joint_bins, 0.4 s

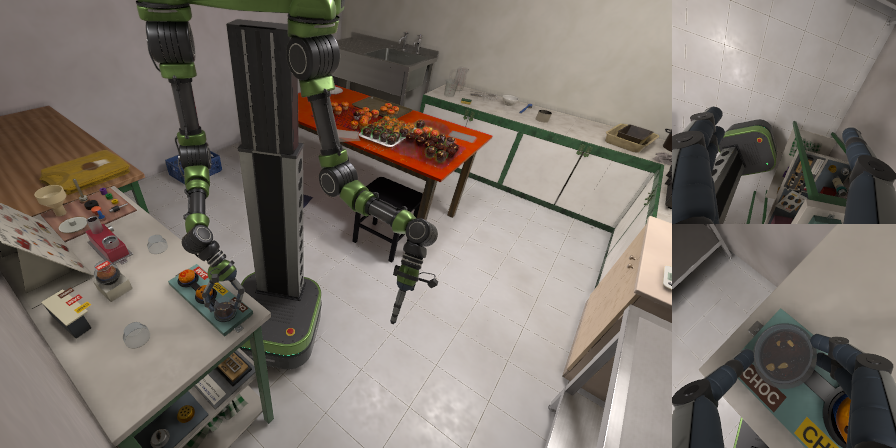R joints -24 -1 76 49 -51 62, 499 26 66, 50 15 -85, 28 -96 0, 63, tips 0 -41 145, 12 37 147, -12 41 146. L joints 54 15 79 39 -79 107, 439 592 168, 3 1 -100, 96 -28 2, 126, tips 0 75 145, 12 -74 147, -12 -74 147. Torso joints 833. Base. Camera 1157 468 1022, -77 -10 -63, -18 98 5

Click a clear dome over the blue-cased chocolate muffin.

128 131 118 132 132 121 98 128 128 128 128 128 128 128 128 128 127 129 126 128 129 128 255 128 128 128 128 128 128 128 128 128 128 128 128 128
